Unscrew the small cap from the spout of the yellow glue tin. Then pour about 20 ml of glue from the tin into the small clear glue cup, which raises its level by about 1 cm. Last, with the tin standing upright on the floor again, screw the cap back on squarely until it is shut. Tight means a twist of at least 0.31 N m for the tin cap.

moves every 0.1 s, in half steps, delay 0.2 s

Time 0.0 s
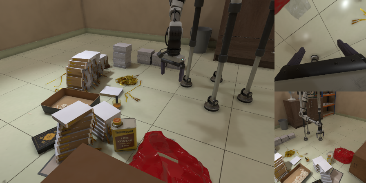C531 R542611468499600499432500574110e559521552

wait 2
R504500498498502499500
R508498491498506499500
R511496485497510498500
R517496480495514497500
R520494474494518494500e522508490
R523490465492520493500e528510484
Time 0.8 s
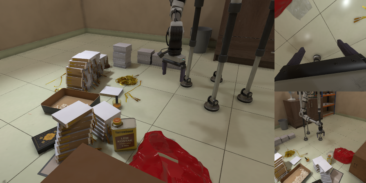C531 R544610465500600497438503578110e560522551

R525486457490524494500e529510482
R525482450488528493500e528510479
R523478441487532490500e531512474
R518472434487536490500e532512470
R516466426485540489500e530510464
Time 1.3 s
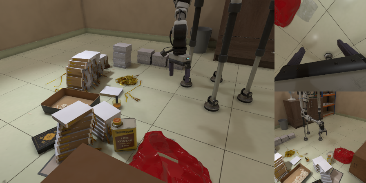C531 R550606453506599487458515590110e568525546

R509456417483542490500e530510460
R500448409481544489500e528510456
R487438402480546486500e523508449
R475430400479550485500e519506444
R462420399476552486500e514504441
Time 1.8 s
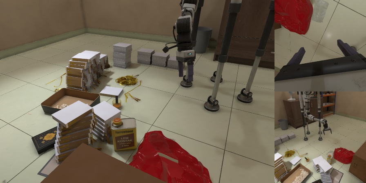C531 R551594431508595469498532595110e576527535

R446408399475552488500
R431396400473554487500
R418388406471554486500
R404380414470554485500
R395374425470552485500e469490438
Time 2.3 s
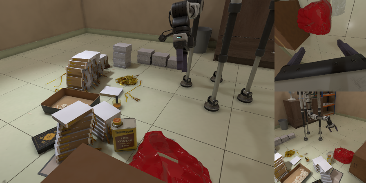C531 R536568405499584445546549574110e576527518

R398372436470548487500e458488445
R398370445472546488500e449484452
R419384453477538491500e450484459
R452412463482526494500e453486473
R474434469488518497500e456488484
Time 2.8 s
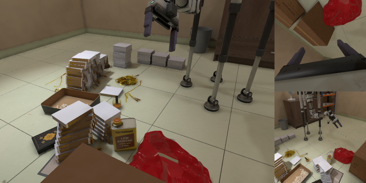C531 R511536389482569430575556535110e566524504

R495454474494512499500e458488492
R503470479497508501500e460488497
R506480482499508502500e461488503
R504482486499508502500e459488506
R499478490498508503500e454488508
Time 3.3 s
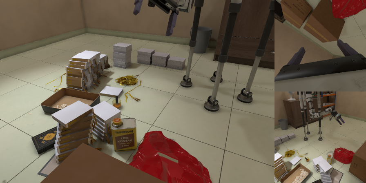C531 R508524382474565429579557523110e555521502

R492476493494506506500e451486513
R489474496493506508500e446482517
R485472498495506509500e442478520
R481474505494506510500e440476523
R475478511493506512500e440474532
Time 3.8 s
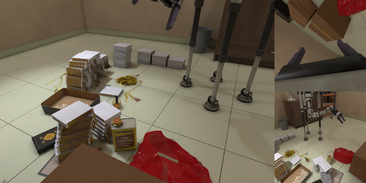C531 R506518380465561428577562515110e541516505

R470486520494506510500e438472538
R465494528497508510500e440470544
R460502537498508511500e444468548
R458510545499508509500e448466553
R458518552500508507500e452466558
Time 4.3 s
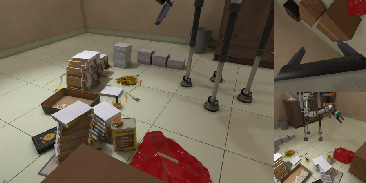C531 R498515386455553428571570507110e526509515

R460524557503508506500e457466558
R461530558504506505500e464466558
R465534560503506502500e469468556
R468536562504506500500e475470555
R472536560506506501500e480472551
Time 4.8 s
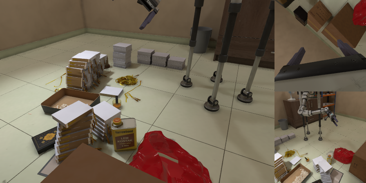C531 R488521401447552433567574504110e515500531

R476534558506506501500e484474544
R480532553504506500500e488478540
R484528547504506498500e492480534
R487524539504504498500e494484526
R491520532503504499500e497488521
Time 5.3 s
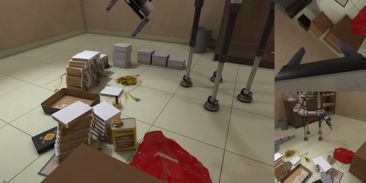C531 R482530416443554438567574503110e512494543

R493514524503502499500
R497508512
hold
hold
hold
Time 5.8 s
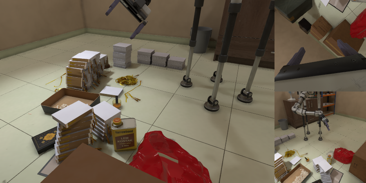C531 R480533421443556440568573503110e511492546

R500502500
R500506500e498506499
R500516500e498516499
R500524500e499526497
R500532500e499534497
R500540500e499540497
R500548500e501546498
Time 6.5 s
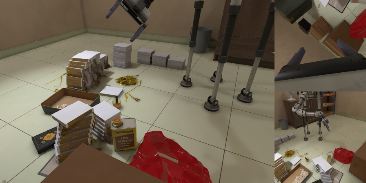C531 R480537421443556440568573504110e511497546

R500554500e504550498
R500556500e504550498
R500548500e501546498
R500542500e498544499
R500544500e500544500
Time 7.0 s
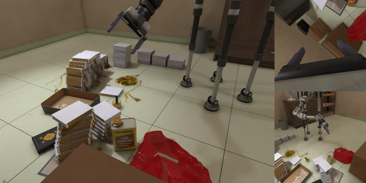C531 R480551421443556440568573504110e512510546

R500544500e501544498
R500544500e501542498
R500540500e500542500
R500542500e500542500
R500542500e500542500
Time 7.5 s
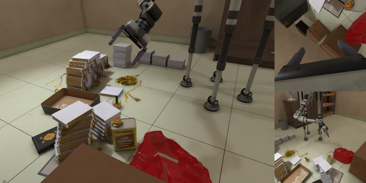C531 R480562421443556440568573503110e512521546

R500542500e498540499
R500540500e498542499
R500542500e500544500
R500544500e501544498
R500542500e500542500
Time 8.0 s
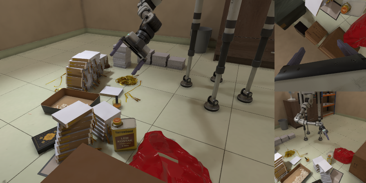C531 R480573421443556440568573504110e512532546

R500542500e500542500
R499540502e500542500
R500542500e500542500
R500542500e498542499
R500544500e499544497
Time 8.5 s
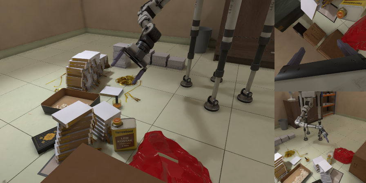C531 R480584421443556440568573504110e512544546

R500544500e500544500
R500544500e501544498
R500544500e501544498
R500544500e501544498
R500540500e498542499
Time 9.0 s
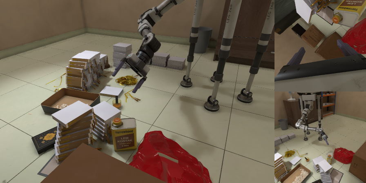C531 R480596421443556440568573504110e512555546

R500536500e496540500
R500528500e496536500
R500520500e498526499
R500510500e500512500
hold
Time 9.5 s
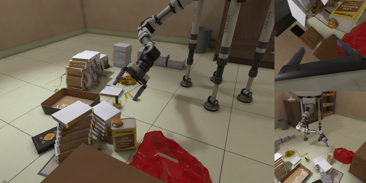C531 R480605421443556440568573503110e511565546

hold
R498508499500508488460
R496514495498514476460
R493520492497522466460
R492522490496528459500
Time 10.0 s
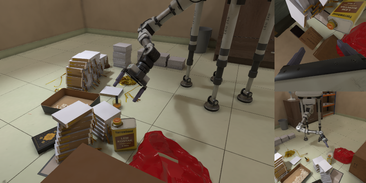C531 R480607421444559441572569501110e511566545

R490526489498536452461
R488528488500542449500e499512446
R488530488501546447500e497508438
R488528488502548448500e498504436
R490528489507550453500
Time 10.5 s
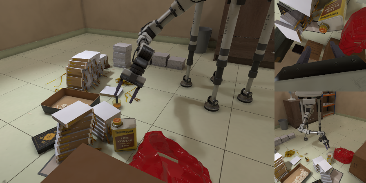C531 R477613418457578455590535474064e512570532

R490526489508552454500
R490526489511554458500
R490524489513556461500
R490524489516554465500
R489522491515550470500e493470429
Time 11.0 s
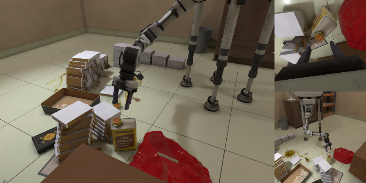C531 R474621415478595477575501434064e512568513

R491518492516546477500e493468436
R492512493516540481500
R494510494514532485500
R495508497511524490500
R497506498506514494500
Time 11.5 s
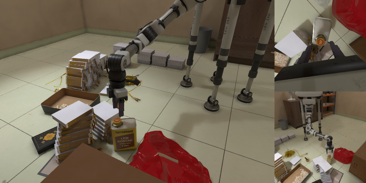C531 R472625413497600496540498408064e511561496

hold
hold
hold
hold
hold
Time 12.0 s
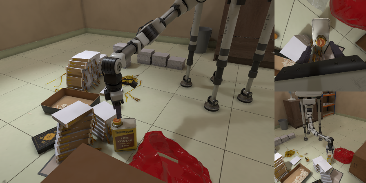C531 R471626412500600500532500405064e511559493

hold
R497518498
R493536496
R494548499
R494546499
R498540499
R500530500
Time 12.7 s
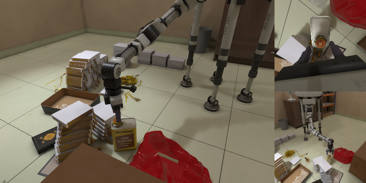C531 R470634412500600500532500405064e514560489

R500518500
hold
hold
hold
R500500500500500500460
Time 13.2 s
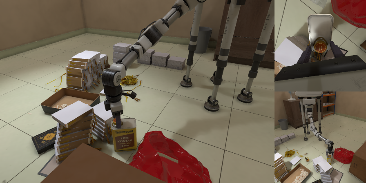C531 R470639411500600500532500405064e515560487

R500500500500500500460
R500500500500500500460
hold
R500500500500500500460
R500500500500500500460
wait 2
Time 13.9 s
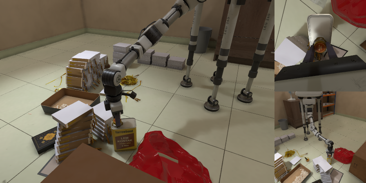C531 R470639411500600500532500405038e515560487

R501506503
R504514505
R506522506
R508530507
R509532508502496501500
R508532510500488500500
